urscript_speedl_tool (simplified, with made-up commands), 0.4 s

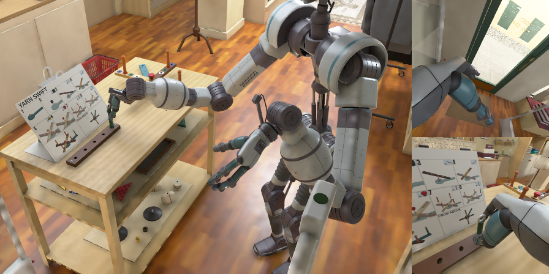R -441 1081 1597, -43 90 -10, -30 -4 95, 24, tips 22 27 153, 22 89 155, 9 54 92. L 41 800 912, -82 57 12, 8 -10 99, 119, tips 21 14 152, 30 -130 154, 6 -130 154. Base. Camera 1182, 1 61 80, 100 -1 0

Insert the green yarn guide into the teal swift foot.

right: speedl(in_tool([0.000, 0.000, 0.000, 0.00, 0.00, 0.00]), a=5)
right: rq_move(214)
right: set_thumb([0.000, 0.010, 0.000])
right: set_index([0.002, -0.009, 0.000])
right: set_middle([0.000, 0.000, 0.000])
left: speedl(in_tool([0.000, 0.000, 0.000, 0.00, 0.00, 0.00]), a=5)
left: rq_move(0)
left: set_thumb([0.000, 0.000, 0.000])
left: set_index([0.000, 0.000, 0.000])
left: set_middle([0.000, 0.000, 0.000])
set_base([0.000, 0.000, 0.000])
